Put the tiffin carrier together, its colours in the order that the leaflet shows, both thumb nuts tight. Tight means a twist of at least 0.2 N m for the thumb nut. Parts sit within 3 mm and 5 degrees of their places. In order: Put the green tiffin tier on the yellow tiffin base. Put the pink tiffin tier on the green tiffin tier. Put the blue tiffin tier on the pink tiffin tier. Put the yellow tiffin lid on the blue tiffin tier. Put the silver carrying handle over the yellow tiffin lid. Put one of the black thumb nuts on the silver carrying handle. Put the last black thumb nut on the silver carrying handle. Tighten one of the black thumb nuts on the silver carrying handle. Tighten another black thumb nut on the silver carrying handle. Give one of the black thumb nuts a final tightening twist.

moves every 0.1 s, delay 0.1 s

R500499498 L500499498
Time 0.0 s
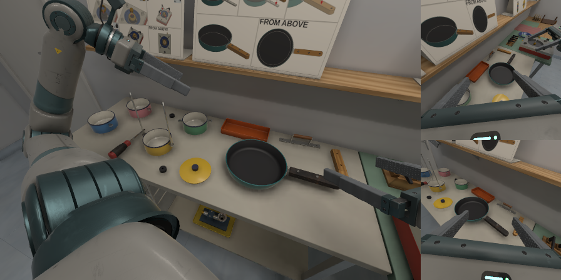C543 R581579314481552584597498523128e637604214 L482556369580558514527485405128e384587341 E546543

E490496
E465487
R500499499 E431475
E400463
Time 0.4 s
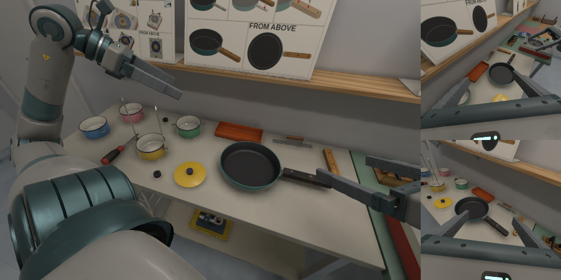C541 R571580322472552581594499534128e638604230 L466557366578558523538485409128e372587326 E540541

E381456
E381456
E399463
E433476
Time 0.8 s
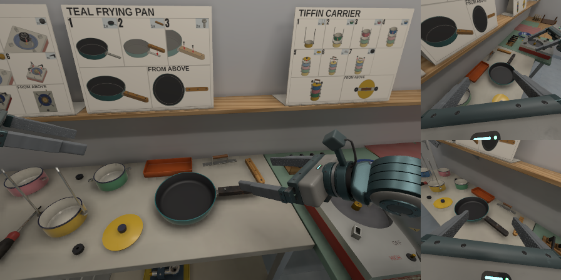C531 R520584342437552558567499574128e622608292 L407561332558558557576485437128e342591253 E512531

hold
hold
hold
hold
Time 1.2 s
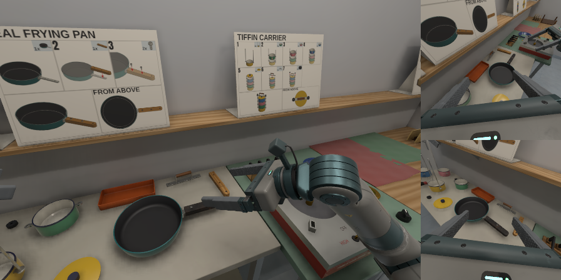C528 R507585344431552550558498582128e614609306 L395562320551558563583485446128e340592234 E505528

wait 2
R511493501497500496500
R521487504494500493500
R530480507491501489500
R532479507490501488500
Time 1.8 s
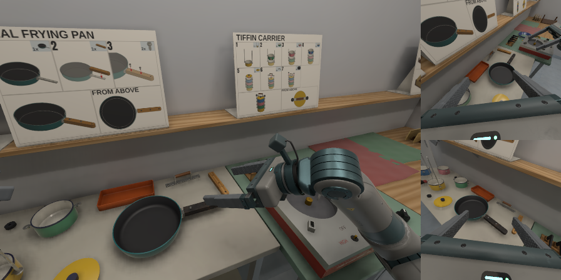C528 R509583344433556548558499582128e615605308 L395562319551558563583485447128e340592233 E505528

R529481506491501489500
R523485504493500492500
R514491502496500495500
hold
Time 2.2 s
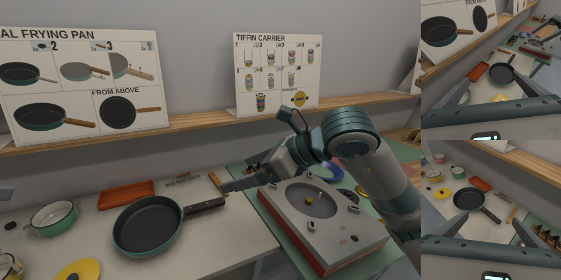C528 R519577347441569542558500581128e619590312 L395562319551558563583485447128e340592233 E505528

hold
hold
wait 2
R501499498
hold
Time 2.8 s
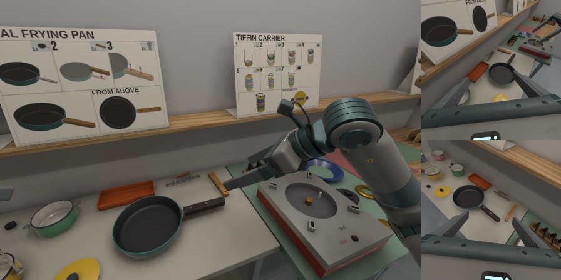C528 R520576347442571541558500581128e619588313 L395562319551558563583485447128e340592233 E505528

hold
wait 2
B497506505
B492515515
B485526525
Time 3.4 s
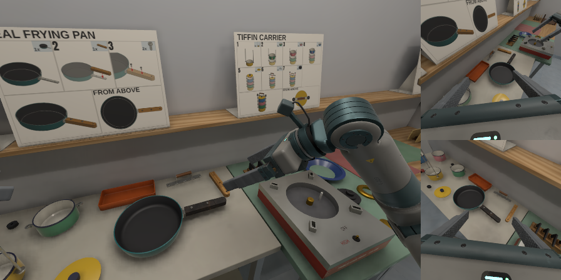C528 R520576347442571541558501581128e619587312 L394561319551559563583486447128e340592234 E505528

B479536535
B474545543
B470551550
B467555554
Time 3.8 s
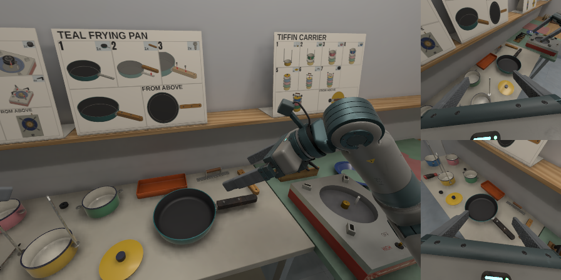C528 R520576347442571541558500581128e623587312 L395562319551558563583485447128e343592237 E505528

B465556556
B465556556
B467554554
B470550550
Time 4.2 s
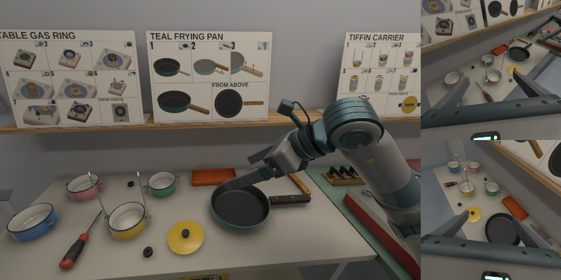C528 R520576347443571541558500581128e620587313 L395562319551558563583485447128e341592233 E505528

B474544543
B479536535
B485526526
B492515516
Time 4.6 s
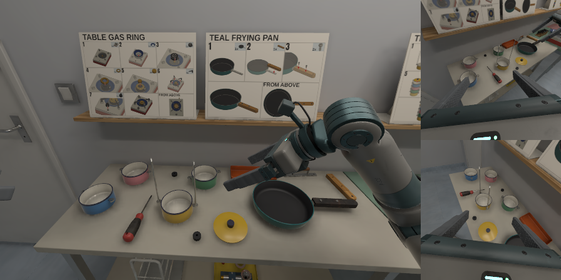C528 R521576347443571541558500581128e623588313 L396562320551558563583485447128e343592236 E505528

hold
R504500500
hold
hold
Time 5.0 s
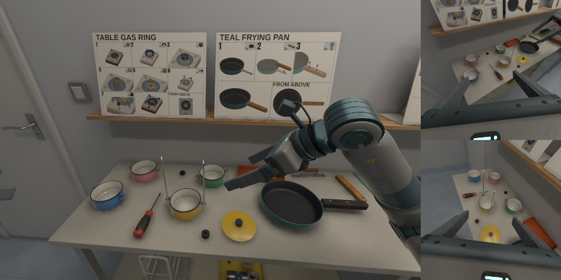C528 R521576347442571541558500581128e619588312 L395562320551559563583486447128e340592233 E505528

hold
hold
hold
hold
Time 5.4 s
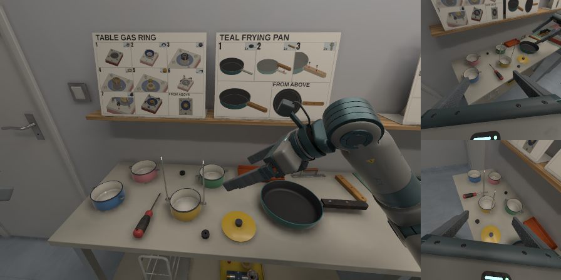C528 R520576347443571541558500581128e620587313 L395562319551558563583485447128e341592233 E505528

hold
hold
hold
R500511514500497499500
R499523531499495498500
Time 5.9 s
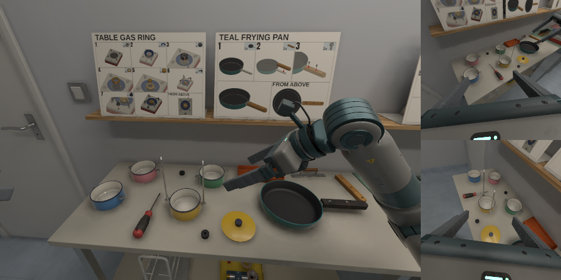C528 R521576347442571541558500581128e619588313 L395562319551558563583485447128e340592233 E505528

R498534546498493497500
R498537551499493497500
R498539553499494497500
R499539553500496497500
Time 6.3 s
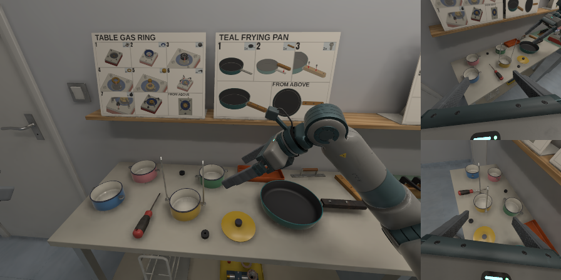C528 R519586361442573535552500585128e617593313 L395562319551558563583485447128e340592233 E505528

R498539554500498498500
R498538555
R498538556501502502500
R497538555502503503500
